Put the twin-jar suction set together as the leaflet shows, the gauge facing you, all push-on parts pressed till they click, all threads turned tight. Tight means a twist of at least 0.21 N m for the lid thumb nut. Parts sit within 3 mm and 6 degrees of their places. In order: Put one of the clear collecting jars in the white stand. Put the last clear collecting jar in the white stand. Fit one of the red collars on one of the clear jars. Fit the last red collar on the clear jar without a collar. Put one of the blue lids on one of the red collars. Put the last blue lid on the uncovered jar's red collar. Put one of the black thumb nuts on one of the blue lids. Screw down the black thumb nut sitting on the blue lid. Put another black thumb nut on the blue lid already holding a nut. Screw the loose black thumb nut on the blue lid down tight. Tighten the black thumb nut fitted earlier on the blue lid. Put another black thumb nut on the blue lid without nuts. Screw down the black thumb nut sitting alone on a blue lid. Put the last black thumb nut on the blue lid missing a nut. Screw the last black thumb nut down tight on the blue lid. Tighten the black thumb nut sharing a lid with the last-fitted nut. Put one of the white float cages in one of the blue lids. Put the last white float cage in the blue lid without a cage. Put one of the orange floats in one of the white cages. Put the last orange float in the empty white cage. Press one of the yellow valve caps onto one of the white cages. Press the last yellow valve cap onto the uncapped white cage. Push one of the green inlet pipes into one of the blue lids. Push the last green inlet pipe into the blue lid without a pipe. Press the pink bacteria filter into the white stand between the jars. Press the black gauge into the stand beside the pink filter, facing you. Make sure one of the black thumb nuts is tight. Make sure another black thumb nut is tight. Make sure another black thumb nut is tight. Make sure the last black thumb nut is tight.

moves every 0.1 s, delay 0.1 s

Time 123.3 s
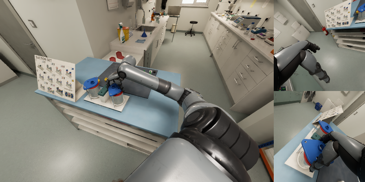C546 R463617372501600499406501534095t517491623i529603625m506602625r486543556e563592327 L355559218501600499562499421096t517513622i529394623m506393625r482393621e407570144 E462545

R500505500
R500505499
R501505499
R501505500
hold
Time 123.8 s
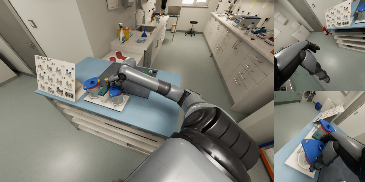C546 R463620372501600499406501534095t517491623i529603624m506602625r486543556e563593326 L355559218501600499562499421096t517513622i529394623m506393625r482393621e407570144 E462545

R500499500
hold
hold
hold
hold
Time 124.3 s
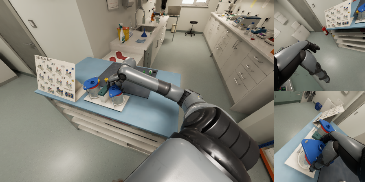C546 R463620372501600499406501534095t517491623i529603624m506602625r486543556e563593326 L355559218501600499562499421096t517513622i529394623m506393625r482393621e407570144 E462545

hold
R500500500t501521504i500490503m499487501
Rt500507502i500497501m500496501
Rt500499500i500501500m500501500
Rm500501500
Rt500499500i500501500m500502500
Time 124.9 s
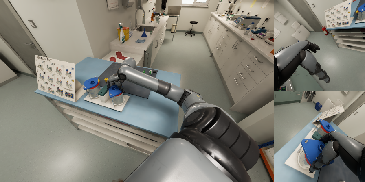C546 R463620372501600499406501534096t517489622i529605624m506603625r486543556e563593326 L355559218501600499562499421096t517513622i529394623m506393625r482393621e407570144 E462545

Ri500502499m500502500
Rt500497499i500503499m500502500
hold
Ri500501500m500501500
Rr500499504
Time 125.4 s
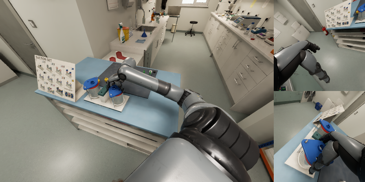C546 R463620372501600499406501534096t517486622i529608623m506606625r486543556e563593326 L355559218501600499562499421096t517513622i529394623m506393625r482393621e407570144 E462545

Rt500501500r500497506
Ri500499500m500501499r500499506
Rr500499505
R500499500r500499505
R500496500
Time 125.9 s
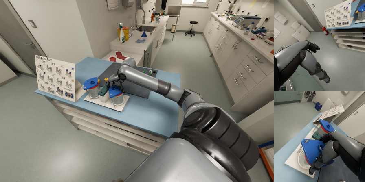C546 R463620372501600499406501534096t517487621i529606623m506607624r487541563e563593326 L355559218501600499562499421096t517513622i529394623m506393625r482393621e407570144 E462545

R501485500500501500500
R504474500500502500500
R519472502500507500500
R536477505500511500500
R548486506499513500500
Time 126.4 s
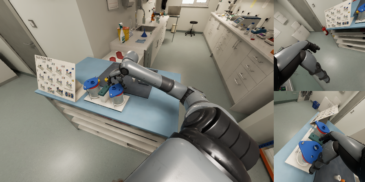C546 R469610373501600499409501541096t517487621i529606623m506607624r487540566e566590327 L355559218501600499562499421096t517513622i529394623m506393625r482393621e408570144 E462545

R553493507499514500500
R554499508500515500500
R553502508500514499500
R553504507500514499500
R552505507500514499500
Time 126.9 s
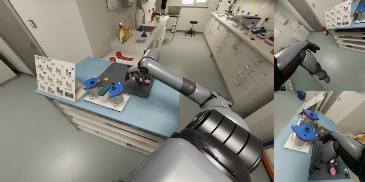C546 R497607377500600499423501563096t517487621i529606623m506607624r487540566e584588316 L355559218501600499562499421096t517513622i529394623m506393625r482393621e407570144 E462545

R553506508500515499500
R554506508500515499500
R554508508500514500500
R553508508500514500500
R553509508500514499500
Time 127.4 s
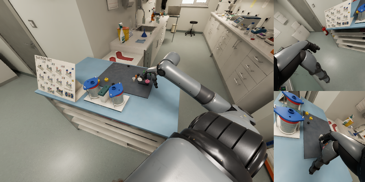C546 R526611381499600499443500582096t517487621i529606623m506607624r487540566e596590299 L355559218501600499562499421096t517513622i529394623m506393625r482393621e407570144 E462545

R553509507500514499500
R553509507500515499500
R553509508500515499500
R553510508500514499500
R551510507500514500500
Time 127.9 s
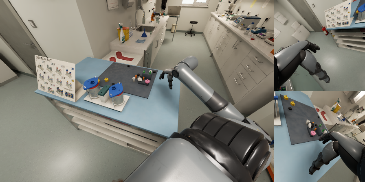C546 R555615385500600499467501594096t517487621i529606623m506607624r487540566e600593286 L355559218501600499562499421096t517513622i529394623m506393625r482393621e407570144 E462545

R552510507500514500500
R552510507500514499500
R552510507500514499500
R552510507500515499500
R552510507500515499500
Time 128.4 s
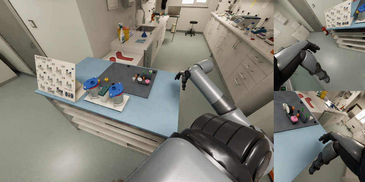C546 R583621389500600499493501600096t517487621i529606623m506607624r487540566e601595280 L355559218501600499562499421096t517513622i529394623m506393625r482393621e407570144 E462545

R552510507500514500500
R551511507500514500500
R551511508501514499500
R551510508501514499500
R551510507500514499500
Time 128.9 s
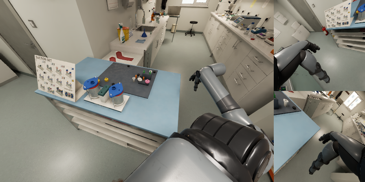C546 R612627393499600499520501598096t517487621i529606623m506607624r487540566e601595281 L355559218501600499562499421096t517513622i529394623m506393625r482393621e407570144 E462545

R551511507500514499500
R551511508501514499500
R550511508501514499500
R547511507500514499500
R538509506500511499500
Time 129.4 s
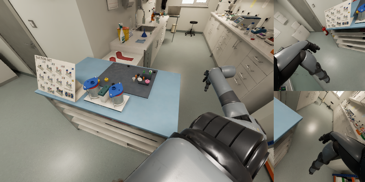C546 R640633397499600499545501589096t517487621i529606623m506607624r487540566e599592290 L355559218501600499562499421096t517513622i529394623m506393625r482393621e407570144 E462545

R527505504501508498500
R514502502
R504500501
hold
R499500500500500500500
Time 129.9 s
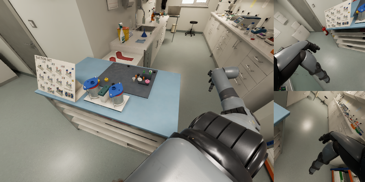C546 R650635398500600500554500584096t517487621i529606623m506607624r487540566e598589297 L355559218501600499562499421096t517513622i529394623m506393625r482393621e407570144 E462545

hold
R500500500
hold
B505500504
B514500510
B524500519
B534501527
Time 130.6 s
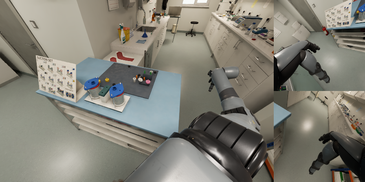C545 R649635399500600500554500584096t517487621i529606623m506607624r487540566e597589298 L355558218500600500562500422096t517513622i529394623m506393625r482393621e406570146 E462545

R496500504 L496502503 B542501534
R496500503 B550502538
B556502542
B561503546
R499499501 B565503548
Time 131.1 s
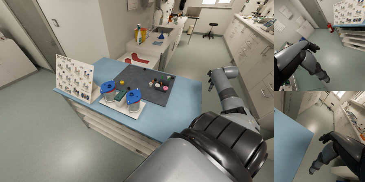C546 R649635399500600500554500584096t517487621i529606623m506607624r487540566e597589297 L355558218500600499562499422096t517513622i529394623m506393625r482393621e407570145 E462545

L499501500 B568503549
B568503549
B568504549
B565504548
B561503543
